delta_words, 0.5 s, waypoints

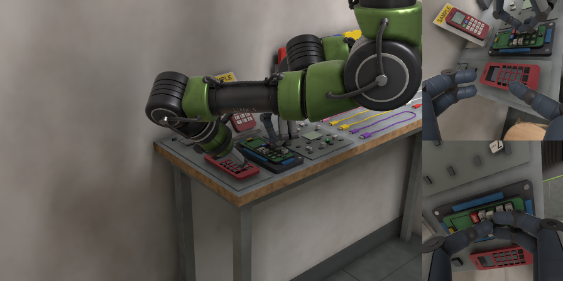R 133 500 1044, -9 100 2, 41 5 -91, 0, tips 0 -8 129, 12 9 131, -12 7 130. L 13 450 951, 19 52 84, 68 55 -49, 40, tips 0 29 130, 12 -28 131, -12 -28 131. Base. Camera 534, -1 42 91, 100 3 0

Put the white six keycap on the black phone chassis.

R right 1 down 8 near 1 ccw 1t500501500i500498499m500500500 L right 0 open 1t500500500i500500500m500500500 B500500500
